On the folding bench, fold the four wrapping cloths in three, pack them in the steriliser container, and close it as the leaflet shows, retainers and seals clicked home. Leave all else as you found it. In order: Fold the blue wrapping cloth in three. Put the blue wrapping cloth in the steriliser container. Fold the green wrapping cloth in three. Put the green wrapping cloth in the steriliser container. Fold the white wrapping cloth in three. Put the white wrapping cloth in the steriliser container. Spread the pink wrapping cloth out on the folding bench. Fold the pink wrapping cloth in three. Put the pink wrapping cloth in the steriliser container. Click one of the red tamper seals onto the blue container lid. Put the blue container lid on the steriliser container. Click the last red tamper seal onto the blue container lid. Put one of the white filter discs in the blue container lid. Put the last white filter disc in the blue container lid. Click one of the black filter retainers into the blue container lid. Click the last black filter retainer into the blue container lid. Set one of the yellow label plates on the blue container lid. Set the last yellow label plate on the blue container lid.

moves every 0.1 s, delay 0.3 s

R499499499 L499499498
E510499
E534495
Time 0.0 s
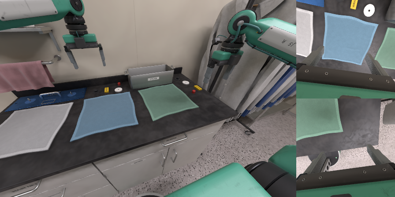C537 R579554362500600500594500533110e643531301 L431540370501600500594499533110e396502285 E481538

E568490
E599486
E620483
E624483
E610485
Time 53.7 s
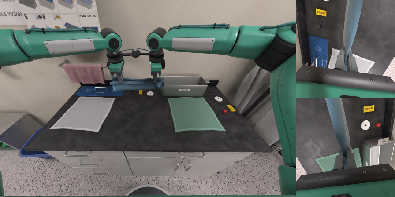C541 R508575377500599517499483599008e591516324 L461574377500599517500517401008e386518312 E500541

B500495500
B500485500
B500472500
B500460500
B500450500
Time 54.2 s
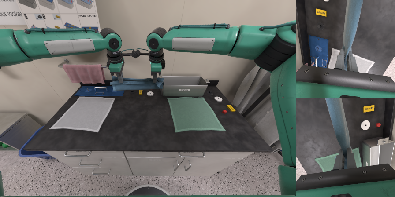C541 R508575377500599517499483599008e593516324 L461574377500599517501517401008e389518312 E500541

B500443500
B500438500
B500437500
B500437500
B500440500
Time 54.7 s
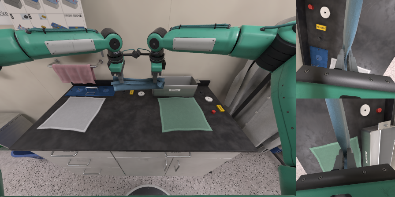C541 R508575377500599517499483599008e595516324 L462574376500599517500517401008e390518313 E500541

B500447500
B500454499
B500464500
B500476500
B500490500
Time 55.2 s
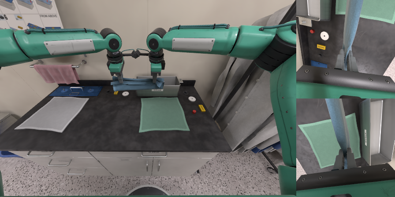C541 R508575377500599517499483599008e592516324 L461574376499599517500517401008e388518312 E500541

hold
hold
hold
L502499499
hold
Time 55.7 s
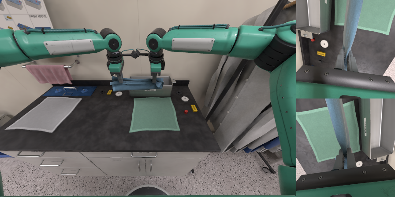C541 R508575377500599517499483599008e590516324 L461574376500599517501517401008e386518312 E500541

hold
hold
hold
R508500513501500500500 L508500513501500500500
R517500528502500500500 L517500528502500500500
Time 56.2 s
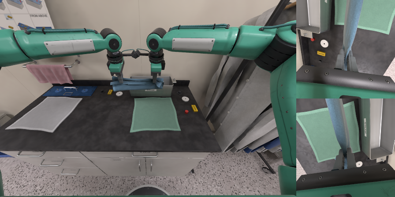C541 R508575377500599517499483599008e591516324 L461574377500599517500517401008e386518312 E500541

R522501535502500500500 L522501535
R522502535502500500500e499508504 L521502535502500501500e533504519
R521501533503500500500 L520501533503500500500e533504517
R520499532 L519500532503500500500e534507517
R520499533503501499500 L519500533503500500500e536509517
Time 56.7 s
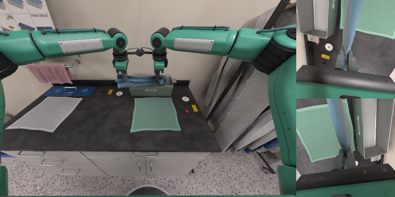C541 R514576389500598519499481598008e592519325 L468575388500598518500518402008e398519320 E500541

R520501534503501499500 L520500535e539510516
R520501534503500500500 L519501535503500500500
R519501533503500500500 L518501533
R511504529504500500500 L511505530504500501500
R504507527505500499500 L504508527506500501500
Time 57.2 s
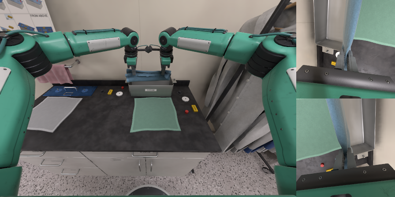C541 R524577408500597522499478597008e589524328 L478575407500598522501522402008e416523328 E500541

R499510525506500499500 L499510526506500500500
R499510525506500500500e481510508 L497510526506500500500
R500510525505500500500e479512508 L499511526506500500500
R501510524505500500500 L500511524505500500500
R500514519505500500500 L500514518504500500500
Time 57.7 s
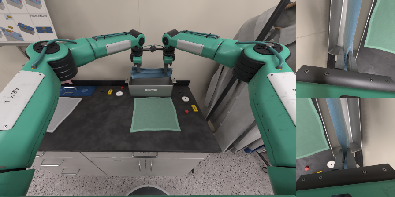C541 R528581423500596529499471596008e582530331 L482580423500596529501529404008e428531332 E500541

R500517513 L499516513
R500517509503501499500 L499517509503500500500
R500517508 L499518508e513514503
R500517509502500500500 L499518508502500500500
R500519509502500500500 L500518509502500500500
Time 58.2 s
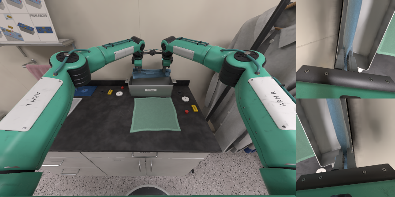C541 R528589434499594535499465594008e576537334 L482588434500594535501535406008e435538334 E500541

R501520507 L500520507
R501521504 L499520503
R500521502 L499521501
R500521501e489513503 L499521501
R500521502 L499522501
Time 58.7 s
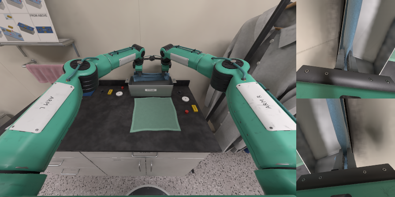C541 R528600439500593537500463593008e572544336 L482599439500593537501537407008e440545335 E500541

R500520502 L499521501
R500516500500500500500 L499516499500500501500
R501511497499500500500 L500511497499500501500
R501508495498500500500 L499508495498500500500
R500508495498500499500 L499508494498500500500
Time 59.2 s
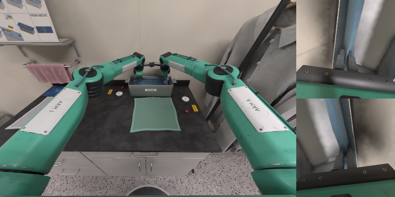C541 R528612441499593537500463593008e569550337 L482611441500593537501537407008e443553336 E500541

R499507493497500499500 L499506493497500500500
R500506491495500500500 L499505490495500500500
R501504490494500500500 L500505488494500500500
R501504489494500500500 L499505489494500500500
R500504489494500500500 L498504489494500500500
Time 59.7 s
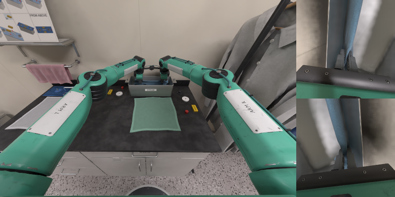C541 R528617439500595532499468595008e568553337 L482615439500595532501532405008e445556336 E500541

R500505489494500500500 L499504488494500500500
R500505488493500500500 L499504486494500501500
R500504486493500500500 L498505485493500501500
R500504485493500499500 L498505484493500500500
R501505486493500499500 L499505483493500500500
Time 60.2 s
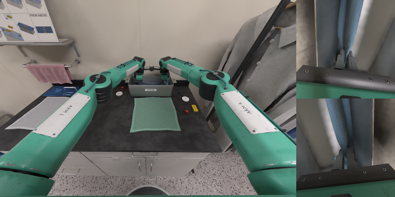C541 R528620435499598521499479598008e565556337 L482619435500598521500521402008e450558335 E500541

R500504487494500500500 L498502485494500500500
R500502489496500500500 L499502486495499500500
R501501489496500500500 L499501486496499501500
R500501489496500500500 L498501487497500501500
L497500490
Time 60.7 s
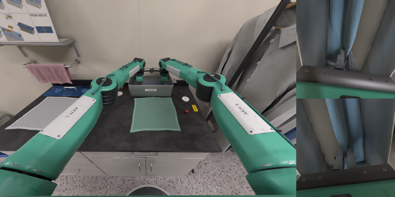C541 R528623429500600509499491600007e564557337 L482621430501600509500509400008e456561334 E500541

R500499496
hold
L499499495
hold
hold
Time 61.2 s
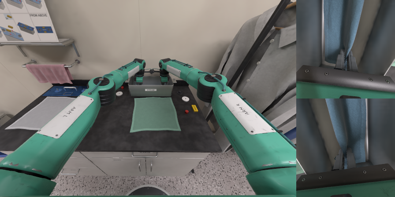C541 R528624426500600505499495600007e565557337 L482622427500600506500506400008e452560335 E500541

hold
hold
hold
R500499496
hold
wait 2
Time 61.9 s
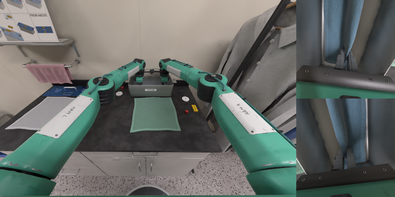C541 R528623427500600506499494600007e565557337 L482622427500600506501506400008e451560335 E500541

hold
R501499495499500499508 L499499493499500500500
R501499494499501499510 L498499491499500499504
R501499494499501500503 L498499490499500499500
R500499494498500500491 L498499491498500500507e501498499
